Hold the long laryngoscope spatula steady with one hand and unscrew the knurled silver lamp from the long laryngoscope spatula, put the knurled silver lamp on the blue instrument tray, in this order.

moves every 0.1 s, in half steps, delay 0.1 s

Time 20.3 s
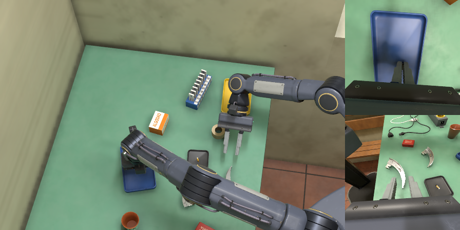C560 R530931466483559421403502522028e605867480 L454951461499600507599500511004e504858406

L503502499
L503498499500500500510
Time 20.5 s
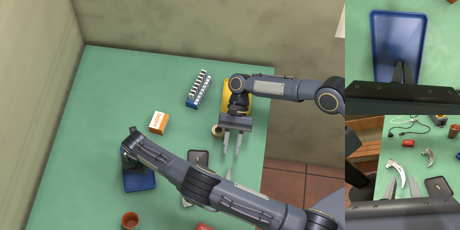C560 R530931466483559421403502522028e605867480 L454952461499600507599500511004e504859406

L503498499500500500506
hold
hold
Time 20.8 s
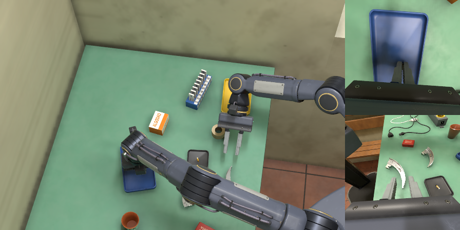C560 R530931466483559421403502522028e605867480 L454952461499600507599500511008e504859406

hold
hold
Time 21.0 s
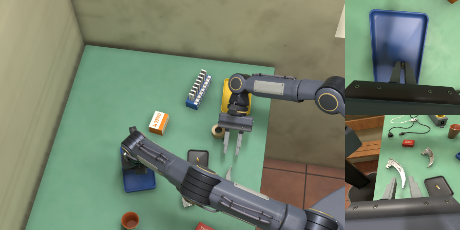C560 R530931466483559421403502522028e605867480 L454952461499600507599500511009e504859406

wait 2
L503488499
L503480497500500500536
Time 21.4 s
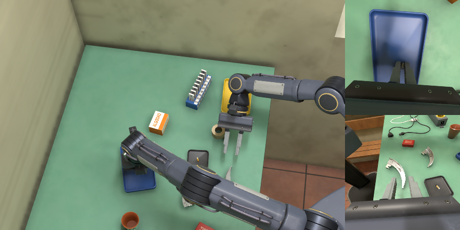C560 R530931466483559421403502522028e605867480 L454952461499600507599500511009e504859406

L505474498
L506468496
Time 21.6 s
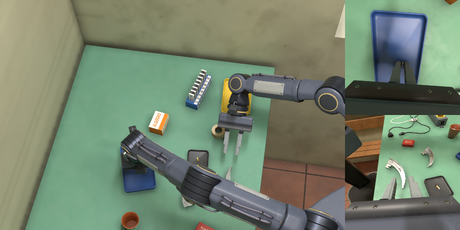C560 R530931466483559421403502522028e605867480 L454950461499600507599500511009e504858406

L516456491
L524448485
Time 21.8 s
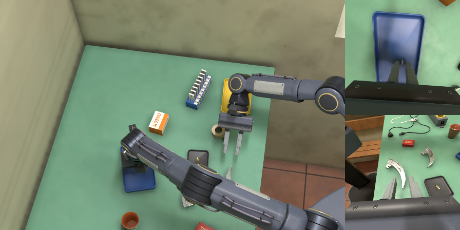C560 R530931466483559421403502522028e605867480 L454946460499600507599500511029e506853404

L535450479
L541458474
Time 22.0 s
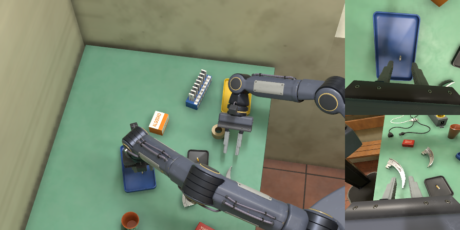C560 R530931466483559421402502522028e605867480 L457942459499600507599500511045e506850403

L541468474
L535478479
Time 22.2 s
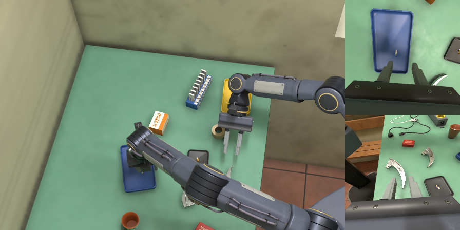C560 R530931466483559421402502522028e605867480 L462936456499600507599500511045e510841398

L524488487
hold
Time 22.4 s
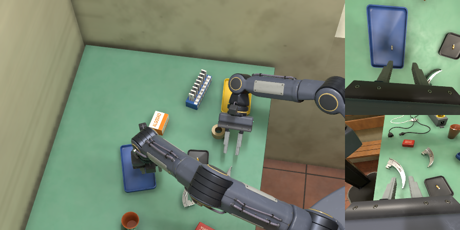C560 R530931466483559421402502522028e605868480 L465935454499600507599500511045e511839396

L503498499
hold
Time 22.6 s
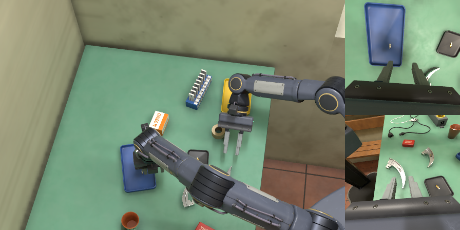C560 R530931466483559421402502522028e605868480 L466935454499600507599500511045e511839396

hold
hold
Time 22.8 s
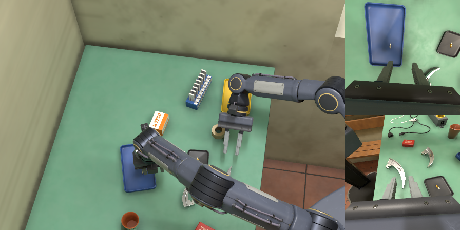C560 R530931466483559421403502522028e605867480 L465935453499600507599500511045e511839396

hold
hold
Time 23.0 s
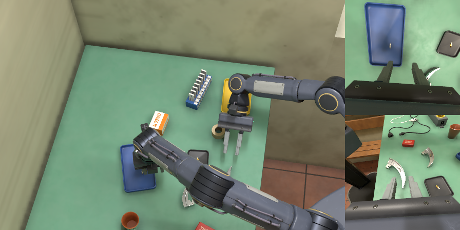C560 R530931466483559421403502522028e605867480 L465935453499600507599500511045e511839396

hold
hold
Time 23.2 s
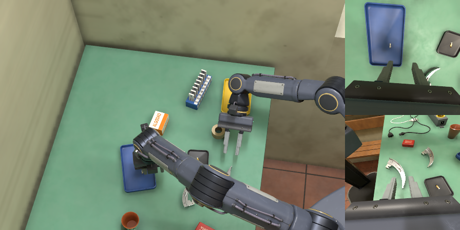C560 R530931466483559421403502522028e605867480 L465935453499600507599500511045e511839396

hold
hold
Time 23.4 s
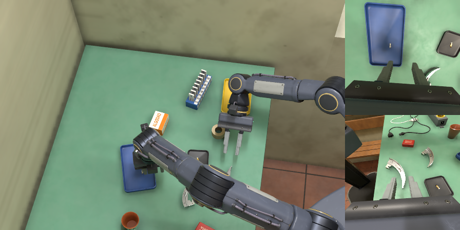C560 R530931466483559421403502522028e605867480 L465935454499600507599500511045e511839396

done
